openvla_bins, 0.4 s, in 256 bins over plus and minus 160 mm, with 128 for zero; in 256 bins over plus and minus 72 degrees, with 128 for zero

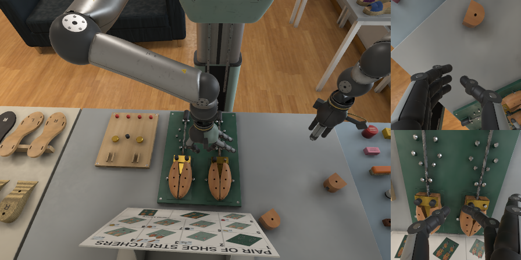R 28 67 788, 2 57 82, 99 -10 4, 22, tips 0 -21 145, 23 100 132, 0 19 146, -23 101 130. L 406 11 756, 3 57 82, -68 62 -40, 15, tips 0 17 145, 23 -16 147, 0 -15 147, -23 -15 147. Base. Camera 775, -2 -57 -82

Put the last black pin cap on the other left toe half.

46 106 146 127 106 96 52 128 128 128 128 129 127 128 128 128 128 128 128 128 128 128 128 128 128 30 128 128 128 128 128 128 128 128 128 128 128 128 128 128 128
